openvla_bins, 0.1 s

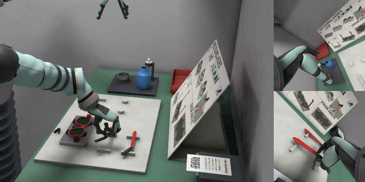R -88 139 1138, -3 91 41, 98 11 -17, 0, tips 14 29 91, 16 45 92, 6 37 54. L -89 -272 1358, -3 91 42, -98 6 -19, 81, tips 13 10 103, 18 -89 104, 3 -90 105. Base. Camera 1472, 3 -91 -41

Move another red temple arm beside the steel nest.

128 129 129 128 128 128 0 128 128 128 128 128 128 128 128 128 128 128 128 128 128 128 255 128 128 128 128 128 128 128 128 128 128 128 128
